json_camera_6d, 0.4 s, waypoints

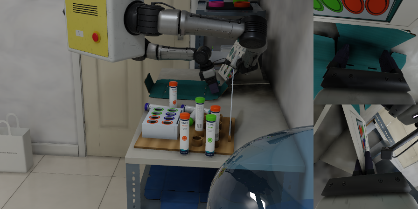R 387 -186 2089, -7 -5 100, -88 -46 -8, 3. L 283 -84 2128, 37 88 32, -9 37 -93, 80. Base. Camera 1528, 0 -94 -34
{"right": {"position": [0.387, -0.186, 2.089], "rotation": [-0.466, 0.885, 0.013, -0.882, -0.463, -0.084], "gripper": 0.003}, "left": {"position": [0.283, -0.084, 2.128], "rotation": [0.926, -0.313, -0.211, -0.086, 0.369, -0.925], "gripper": 0.080}, "base": [0.000, 0.000, 0.000]}

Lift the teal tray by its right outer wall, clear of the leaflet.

{"right": {"position": [0.384, -0.185, 2.089], "rotation": [-0.450, 0.893, 0.009, -0.889, -0.447, -0.102], "gripper": 0.000}, "left": {"position": [0.283, -0.073, 2.130], "rotation": [0.919, -0.321, -0.226, -0.112, 0.338, -0.934], "gripper": 0.079}, "base": [0.000, 0.000, 0.000]}
